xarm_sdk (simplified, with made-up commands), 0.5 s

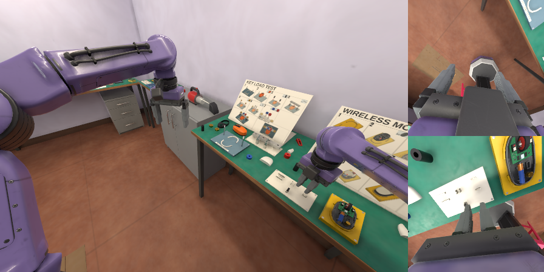R 497 -271 897, -1 0 -100, -77 -63 0, 20. L 529 229 1082, 0 0 -100, 0 -100 0, 94. Base. Camera 135 19 1336, 78 18 -60, 22 -97 0
right.set_servo_cartesian([496.5, -270.7, 897.1, 179.8, 0.3, -50.8])
right.set_gripper_position(183)
left.set_servo_cartesian([528.9, 228.8, 1082.5, -180.0, 0.0, 0.0])
left.set_gripper_position(850)
base.move(0.0, 0.0, 0.0)

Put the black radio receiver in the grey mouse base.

right.set_servo_cartesian([513.9, -241.8, 896.9, 180.0, -0.1, -37.4])
left.set_servo_cartesian([528.7, 229.0, 1082.5, -180.0, 0.0, 0.0])
